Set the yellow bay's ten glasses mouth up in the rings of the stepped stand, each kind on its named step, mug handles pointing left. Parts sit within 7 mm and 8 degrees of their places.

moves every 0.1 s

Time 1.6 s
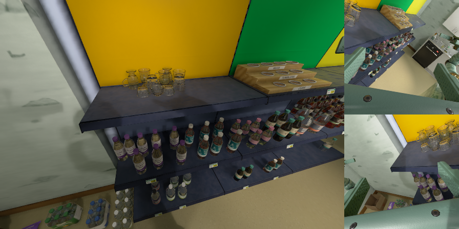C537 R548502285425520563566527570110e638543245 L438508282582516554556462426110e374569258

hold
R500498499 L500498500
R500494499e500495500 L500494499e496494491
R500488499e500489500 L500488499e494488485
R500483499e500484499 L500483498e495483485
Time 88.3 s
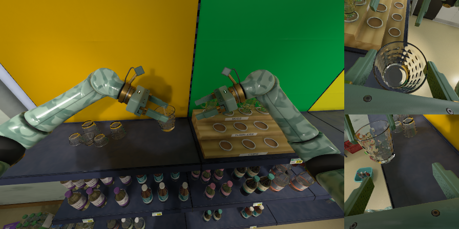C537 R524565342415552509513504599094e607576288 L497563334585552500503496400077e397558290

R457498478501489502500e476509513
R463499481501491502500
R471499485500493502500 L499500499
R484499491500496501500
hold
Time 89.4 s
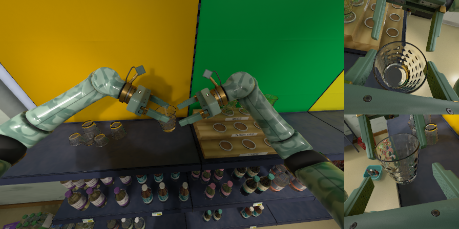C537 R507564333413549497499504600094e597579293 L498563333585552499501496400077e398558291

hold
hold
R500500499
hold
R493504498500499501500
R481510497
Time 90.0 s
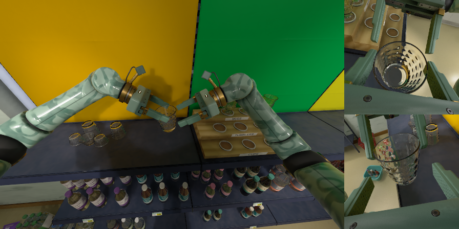C537 R505566333413549496498504600094e596579293 L498563333585552499501496400077e397558291

R473515497500500501500
R472515498500500501500
R475513498
R481510499
R488506499
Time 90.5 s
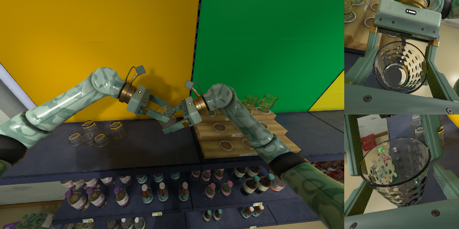C537 R493573333412548496497504600094e588584295 L498563333585552499501496400077e398558291

R495502499
hold
hold
R500500499500500500460
R500500499500500500460
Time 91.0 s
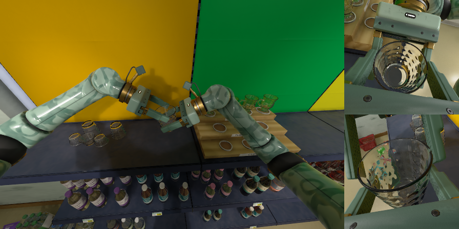C537 R492573333412548496498504600068e587584295 L498563333585552499501496400077e398558291

R500499499500500500460
R500499499500500500490
R500499499500500500490 L500499500501500500518
R500499499500500500490
hold
L500500499
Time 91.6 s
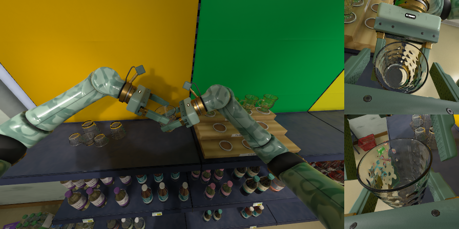C537 R492573333412548496498504600068e587584295 L498563333585552499501496400095e398558291

R503500501500501501500 L493496499
R508501503501503501500 L481488499
R513503505501507501500 L467484500499499500500
R519505508501510501500e512510486 L457486502499497501500
R525507511501513501500 L451496506499494502500
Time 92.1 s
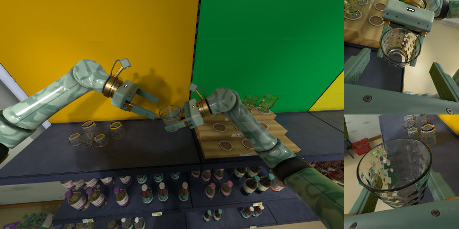C537 R496574334412547503505503600068e591587291 L488558334585552500502496400095e390555286

R530508514501515501500 L450509510499491503500
R533509516502516501500 L451519513498488504500
R534509516502516501500 L452522514498487505500
R534509515502517502500 L452523514498487505500
R534509515502517502500 L452523514498487504500
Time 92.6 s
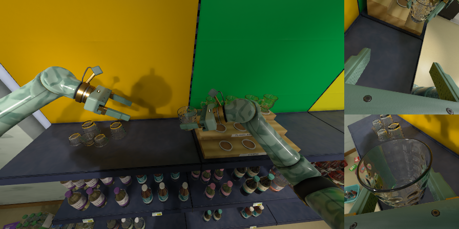C537 R513579342415544529532501595068e602592279 L461565340580558514522494403095e378555273

R534509515502517501500 L451522513498487504500
R535509516501517501500e510509478 L450522513498487505500
R535509516501517502500 L451523514499487505493
R535510515502517502500 L451523514499487505500
R535510515502517501500 L451522513498487505500
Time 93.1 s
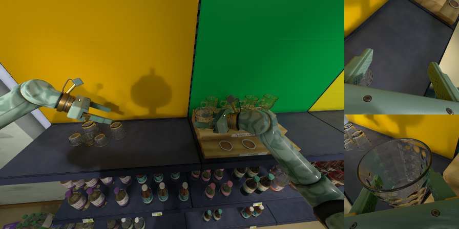C537 R533585352429540558563500578068e608596267 L433579349569565532547494412088e372555263

R536509515502517501500 L451523513498486505500
R536509515502517501500 L451523513498486505500
R536509515502517501500 L450523513498487505500
R536509515501517502500 L450522513498487505500
R536509514501517502500 L450522513498487505500
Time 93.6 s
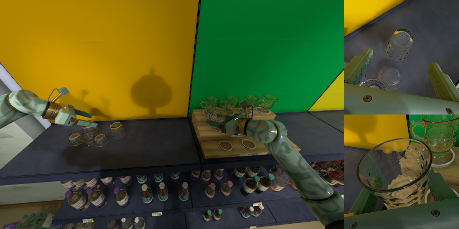C537 R553590360449536578584499555068e609600258 L406591356553572544567495426088e370556259

R532511515502515501500 L452521513499487505500
R527513516502513501500 L455520512499488504500
R518514516501509501500 L460518510499489504500
R507514516 L467515508499491503500
R501511512500501500500 L478510505499494502500
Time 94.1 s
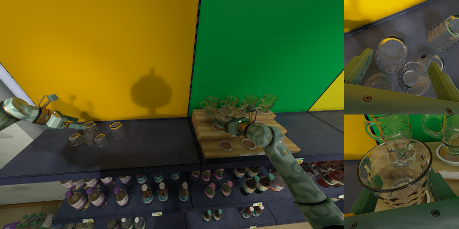C537 R565596368464533587593500538068e604605256 L385601362539576552580499441088e371558261

L491504502
R500500500 L498500500500499501500
hold
hold
hold
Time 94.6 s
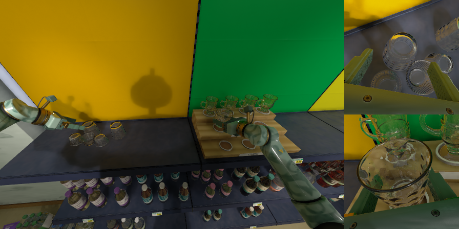C537 R564598370465534587593500538068e603605257 L380603363536577553583500444088e371558262

R500505500 L504508507
R500509500499500499500 L509517513
R500510500 L511522515
R500508500 L510521515
R500507499 L508517512
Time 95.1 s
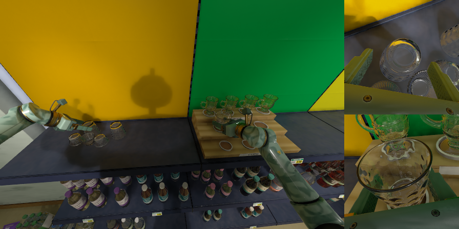C537 R564602370465535587593499538068e602606256 L384611369536577552583500444088e376562268

R500505499 L506513509
R500503499 L505510507
L505509506
L503505503
hold
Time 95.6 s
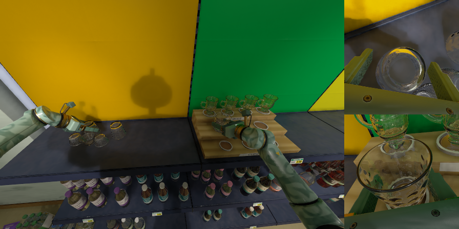C537 R564604370465535587593500538068e602606256 L387617372536577553583500444088e380564273

hold
R500500499500501500518 L500500499500499501460
L500500500500499500460
R500499499500500500500 L500499500500500500460
R500499500 L500499500500500500490
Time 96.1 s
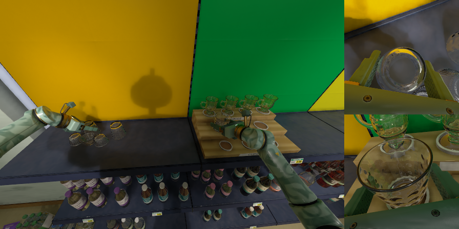C537 R564604370465534587593500537086e602606255 L387617373535577553583500444065e380564273

R501498499 L500498500500500500490
R504493490 L497490501500500500490
R507486479 L494480503
R510481468e514497476 L492467505
R510479460500500501500e516495470 L491458506500500499500
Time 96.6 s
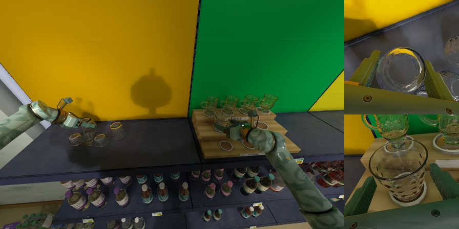C537 R567599362465535587593499537086e606605249 L385609374535577553583500444065e380561274

R504479457498499505500e514496469 L499453504498498496500
R494482460496498510500e507498473 L510456500496495493500
R485487469495498514500 L524468493494493490500
R479491478494498516500 L535481488492492487500
R475495485493498517500 L541491485492492485500
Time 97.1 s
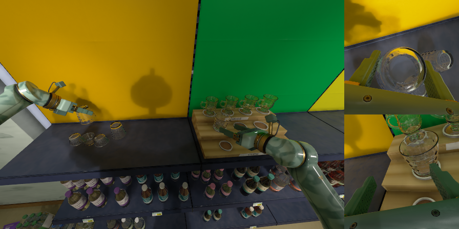C537 R563591344457533584590519539086e608606237 L393591373541576550587484453065e378554274

R474496489493498517500 L543494484492492485500
R474497491494498517500 L544497483491492485500
R476497492494498515500 L542497484492492486500
R485498494496498510500e498502501 L526498489495495490500
Re512493500 L510499496e498499498
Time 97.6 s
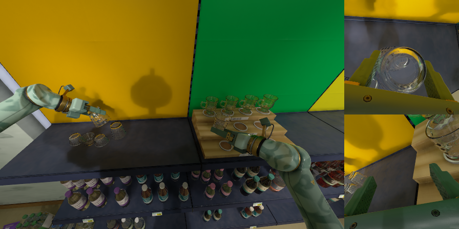C537 R551589340446529579580547538086e601610238 L413589365552572547585458470065e375557268

R498500499500500501516e515490500 L505499499499499498500
R490498497497499507500e503498500 L518498494497496494500
R480497493495498513500e488507500 L534498486494493489500
R475496491494498516500e480512499 L541497483492492486500
R474496490494498517500 L543496483491492485500
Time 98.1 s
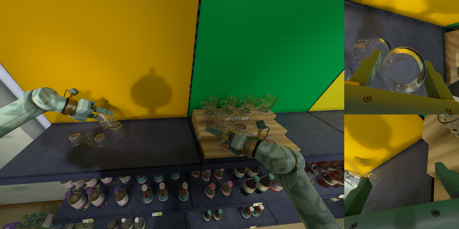C537 R545588338441525576572559536102e600611237 L423588361557568546582446479065e374558266

R474496491494498517500 L544496484492492485500
R475497492493498516500 L544497484492492485500
R476496492493498516500 L543497484491491485500
R475496491494498517500 L542496484491491485500
R475496491494498517500 L542496483492492485500
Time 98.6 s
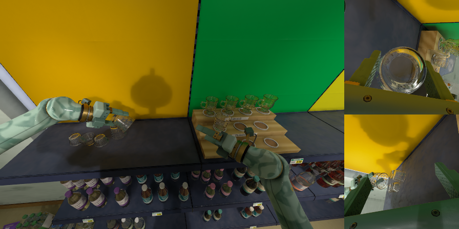C537 R530586333431513571546584529102e586617235 L448587352567558546563423504065e374562265

R475496491494498516500 L542496483492492485500
R476496491494498516500 L543496484491491485500
R476496492494498517500 L543496485491491486500
R476496492493498517500 L542496485491491486500
R476496492493498516500 L542496484492491485500
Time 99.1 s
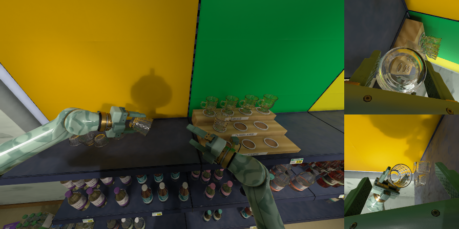C537 R516584329427499568517597519102e570621230 L471585344573547549539412526065e378569268

R477496492494498516500 L541496484492492485500
R479496492495498515500 L538496486492492486500
R482497493495499513500 L533497488493493488500
R486498495496499510500 L526497491495494491500
R492498497498499505500 L514498494497497495500
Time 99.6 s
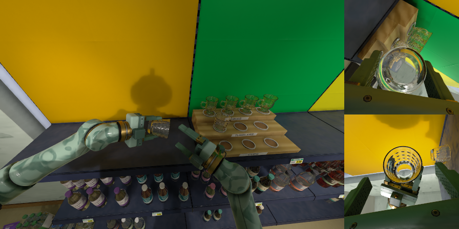C537 R506582325427487567491599510102e557621224 L490583337576536554513410541065e388582271

L504499498
R499500499500500500500
hold
hold
R491497510500498501500e505502517
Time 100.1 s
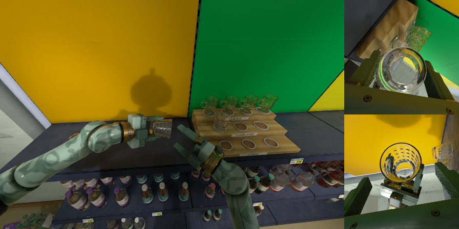C537 R505582325427486567490599509102e556621224 L491583336576535554512410542065e389583271

R481495520501497502500e503503531
R478495523e494502531
R478496520500499500500e492500526
R481496515e497499522
R487496511500500500500e497498516
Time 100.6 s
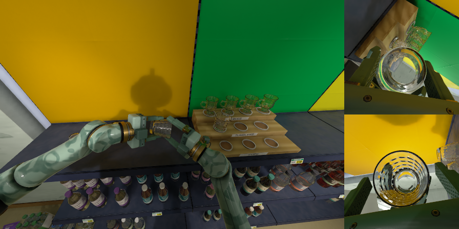C537 R496580334425485564488599509102e555621238 L491583336576536554512410542065e389583271

R494498506e497499508
hold
hold
R500500499500500500460
R500499499500500500460
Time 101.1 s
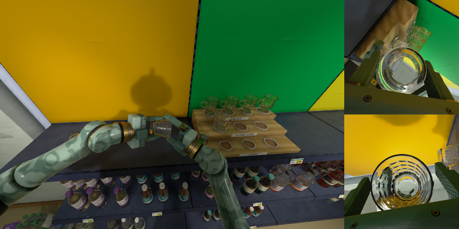C537 R493580337425485564488599509094e554621240 L491583336576536554512410542065e389583271

R500499499500500500460
R500500499500500500490
R500500500500500500490 L501500500500500500521
R500500500500500500490
hold
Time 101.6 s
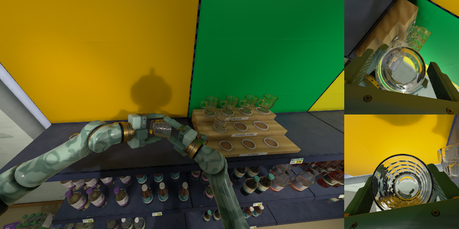C537 R493580337425485564488599509079e554621240 L491583336576536554512410542086e389583271

hold
R501499499 L498499498
R506499500500500498500 L488494490
R512500501501499494500 L477489483
R520500501502498490500 L468489481502501503500e469477477
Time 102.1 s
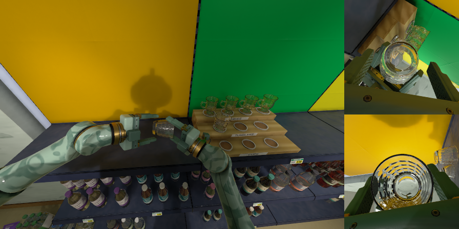C537 R496580337424489564494599510079e557621241 L484580332576536554512410542086e384580267

R528500502502498487500 L464493485504503507500
R534501504502498484500 L468500495506505511500
R537502505503498482500 L474506505508506514500
R539502505503498482500 L477509511509506515500
R539502504503498482500 L477510512509506515500
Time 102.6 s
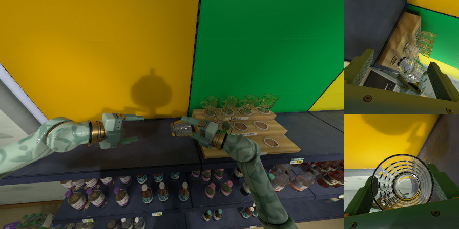C537 R513581339421509561522597514079e580617250 L470581332572544553533410529086e373568259

R539501504503498482500 L477510511509506515500
R539501504503497481500 L477510510508506516500
R539502504502497481500 L477510510508506516500
R540502505502498482500 L478510511509506515500
R540501505503498482500 L478510512509506515500
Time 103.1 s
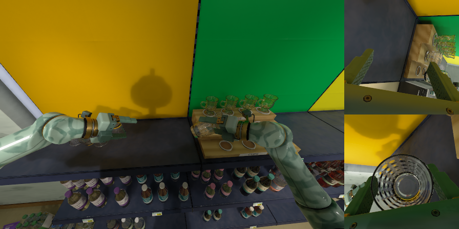C537 R536583342427535558555581521079e604604256 L457587339564555554562422508086e371563258

R540501504503498482500 L477510511509505515500
R540502504503498481500 L476509511509505515500
R540501504502498481500 L476509511509506516500
R541501504502498482500 L477509511509506516500
R541501505503498482500 L477509512509506515500
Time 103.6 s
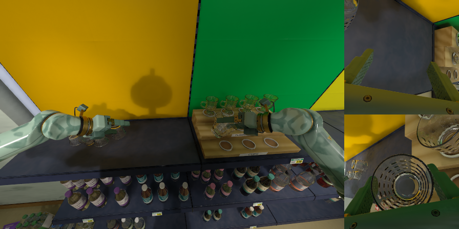C537 R558584344440556557578556527079e621588256 L444593345553562557581442488086e370560257

R541502505503497481500 L477509512509506515500e498493499
R541500504503497481500 L477509511509506515500
R541500504502498482500e515474495 L476508511509505515500
R541501506502498482500 L477509511509505515500
R541501509503498481500 L477509512509506515500
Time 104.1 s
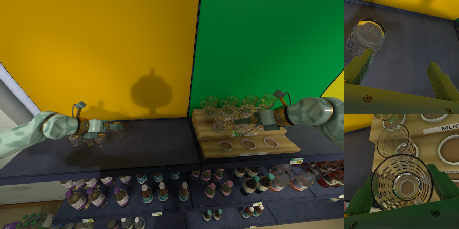C537 R578585347457570558590528533079e630573254 L433598351543565562590467472086e369558256

R541503513503498481500 L477508512508506515500
R538506522503498483500 L478507511508505514500
R532509532502499485500 L479507510508505513500
R518511538501500491500 L482507509507504511500
R504511539501500496500 L487505507505503509500
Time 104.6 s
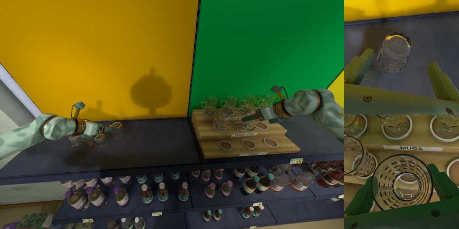C537 R596590362476577559593501536079e630568261 L421602357533565568591497459086e369558256

R497510533 L493502504
R496507525
R497503513 L500499498
hold
hold
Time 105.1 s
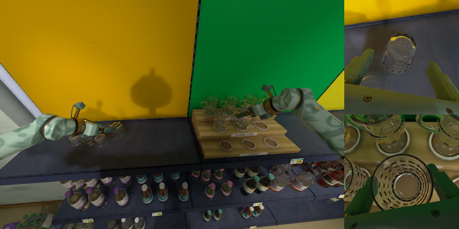C537 R595592371477577560593500536079e624571271 L420602358532565569591499458086e369558256

hold
R499504500499500500500 L503509508
R499509500 L506517516501500501500
R499510501499500500500 L509522521
R500509500 L509521521
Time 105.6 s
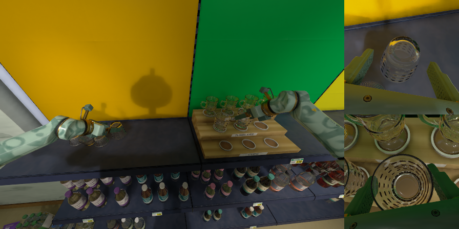C537 R595596371477577559593500536079e623572271 L423610364532565569591500458086e372562261

R500507499 L508517517
R500505499 L506512513
R500502499e497505501 L504509510
Re498504501 L503508508
L502505505
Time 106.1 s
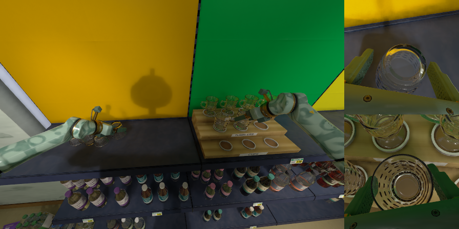C537 R595598371477577559593500536079e623574271 L426616371532565569591501458086e378566268

hold
hold
R500501499500500500514 L500499499500500500460
L500499499500500500460
R500500500 L500499500500500500460
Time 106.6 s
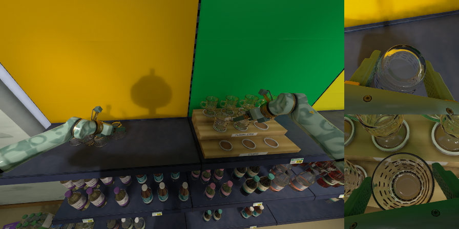C537 R595598371477578559593500536093e623574271 L426616371531565569591501458065e378567269

L500499500500500500490
R500497499 L500498500500500500490
R502488494 L500490499500500500490
R504476489 L501481498500500499500
R506463485 L507476495498498496500
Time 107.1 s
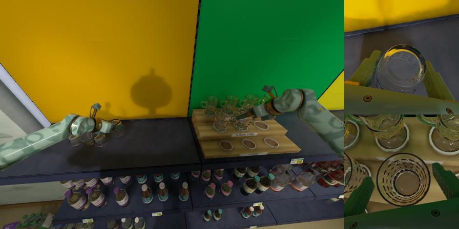C537 R596591368477578559593500536093e625572269 L427611371532565569591499459065e377565268

R504455483500500501500 L515476492495496492500
R494459481500500506500 L522480490493495489500
R483468480499500512500 L526487488491494486500e501496503
R475481481499500516500 L528491487491493485500
R470492483499500518500e499514491 L528491487491492485500
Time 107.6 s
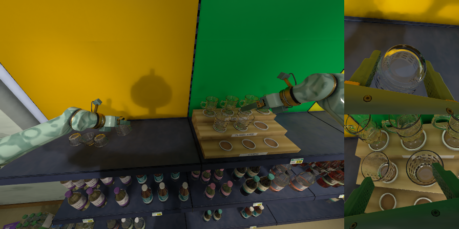C537 R591575359466574559592514536093e629566265 L437604366538566564592476470065e377563269

R468500484499501519500 L528491487491492485500
R468503486499501519500 L528490487491493485500
R468504487500500519500 L528490487491493485500
R468504486500500519500 L528490487491493486500
R469503486499501518500 L528490487491493486500
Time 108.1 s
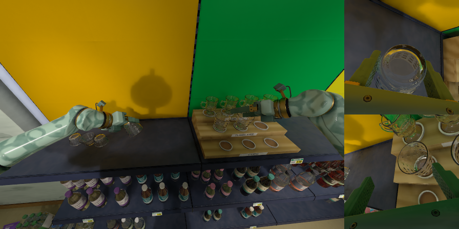C537 R573576352444558558582545535093e626579260 L452599359547565559585448490065e379566271

R471502487499501517500 L526491488491494486500
R481501492500500511500e498510491 L516494492494496491500
R493501497e513485491
Re520470492
Re519467493
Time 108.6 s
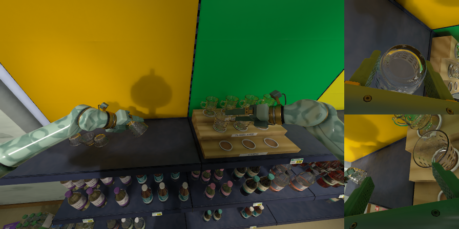C537 R565577349435549558574558534093e627578255 L460596356552564556578437500065e381567272

Re517466495
R500499499e515466495
Re511468498
Re509471497
Re506475499
